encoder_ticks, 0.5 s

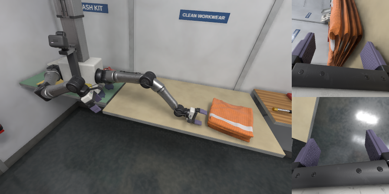R joints 92 -24 -59 58 -91 88 153, 433 309 1021, -16 50 -85, 95 32 0, 94. L joints -49 115 -42 58 11 -37 86, 268 1004 869, 20 98 -9, -1 -9 -100, 94. Torso joints 145. Base. Camera 1073 648 1555, -82 -7 -57, -11 99 5
3093,1780,1380,2708,1017,3053,3789,94,1488,3362,1570,2711,2179,1629,3023,94,145,0,0,2048

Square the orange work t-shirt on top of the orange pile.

3093,1781,1380,2708,1017,3053,3789,94,1463,3307,1671,2625,2165,1661,2941,94,146,0,0,2048
